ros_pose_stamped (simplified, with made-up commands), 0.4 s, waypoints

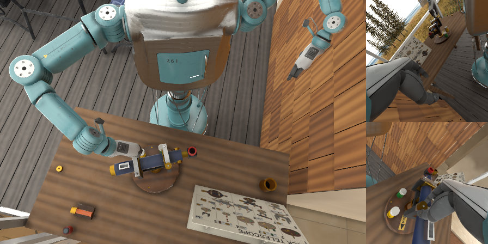R 437 -226 232, 0 0 -100, 21 98 0, 13, tips 17 27 125, 15 64 126, 6 45 62. L 172 460 305, 0 0 -100, -77 64 0, 33, tips 15 -14 124, 15 -80 125, 6 -44 74. Base. Camera 645 -71 1122, -34 6 -94, 10 99 2
right_pose: {position: {x: 0.4371, y: -0.2258, z: 0.2324}, orientation: {x: 0.108, y: 0.994, z: -0.001, w: 0.002}}
right_gripper: {position: 0.0128}
right_thumb: {thumb_x: 0.0168, thumb_y: 0.0266, thumb_z: 0.1248}
right_index: {index_x: 0.0150, index_y: 0.0641, index_z: 0.1257}
right_middle: {middle_x: 0.0065, middle_y: 0.0448, middle_z: 0.0624}
left_pose: {position: {x: 0.1721, y: 0.4595, z: 0.3049}, orientation: {x: -0.425, y: 0.905, z: -0.001, w: 0.001}}
left_gripper: {position: 0.0332}
left_thumb: {thumb_x: 0.0152, thumb_y: -0.0137, thumb_z: 0.1240}
left_index: {index_x: 0.0155, index_y: -0.0801, index_z: 0.1254}
left_middle: {middle_x: 0.0064, middle_y: -0.0438, middle_z: 0.0743}
base: {forward: 0.0000, left: 0.0000, turn_left: 0.000}

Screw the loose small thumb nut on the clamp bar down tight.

right_pose: {position: {x: 0.4339, y: -0.2257, z: 0.2316}, orientation: {x: 0.107, y: 0.994, z: -0.002, w: 0.000}}
right_gripper: {position: 0.0214}
right_thumb: {thumb_x: 0.0179, thumb_y: 0.0187, thumb_z: 0.1246}
right_index: {index_x: 0.0149, index_y: 0.0724, index_z: 0.1255}
right_middle: {middle_x: 0.0065, middle_y: 0.0448, middle_z: 0.0644}
left_pose: {position: {x: 0.1716, y: 0.4596, z: 0.3044}, orientation: {x: -0.423, y: 0.906, z: -0.002, w: 0.001}}
left_gripper: {position: 0.0326}
left_thumb: {thumb_x: 0.0154, thumb_y: -0.0137, thumb_z: 0.1240}
left_index: {index_x: 0.0156, index_y: -0.0799, index_z: 0.1254}
left_middle: {middle_x: 0.0065, middle_y: -0.0438, middle_z: 0.0744}
base: {forward: 0.0000, left: 0.0005, turn_left: 0.001}
